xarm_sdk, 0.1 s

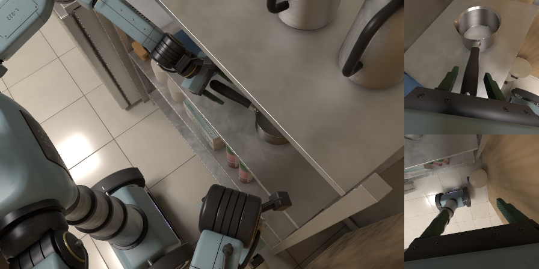R 305 -380 263, 0 0 -100, 0 -100 0, 110. L 548 -38 81, 43 -53 -73, -90 -35 -27, 58. Camera 267 -439 908, 16 37 -92, 80 -59 -10
right.set_servo_cartesian([305.0, -379.6, 263.4, -180.0, 0.0, 0.0])
right.set_gripper_position(850)
left.set_servo_cartesian([547.8, -38.4, 80.7, -159.3, -39.0, -82.2])
left.set_gripper_position(451)

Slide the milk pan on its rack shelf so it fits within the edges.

right.set_servo_cartesian([304.5, -379.4, 263.6, -180.0, 0.0, 0.0])
left.set_servo_cartesian([525.6, -24.2, 112.7, -159.3, -38.9, -82.2])
